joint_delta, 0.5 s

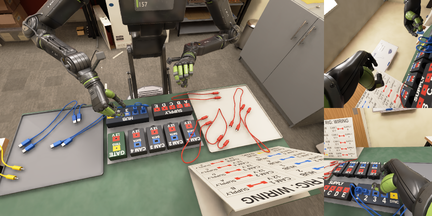R joints 7 58 -26 121 43 -40 69, 442 -188 126, 12 65 -75, 99 -17 1, 13, tips 15 27 124, 15 67 126, 6 43 74, -10 41 66, -22 39 59. L joints 9 41 -59 128 -67 -39 62, 415 52 183, 90 -13 -42, -28 57 -77, 14, tips 17 -27 107, 17 -67 108, 6 -43 75, -10 -40 66, -22 -39 60. Torso joints 433. Base. Camera 791 -128 625, -54 15 -82, 20 98 5

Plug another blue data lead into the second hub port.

R531588435488665585363499t500500500i500500500m500500500r500500500l501500500 L500500500499499500501501t500500500i499500500m500500500r500500500l500500500 B500500500
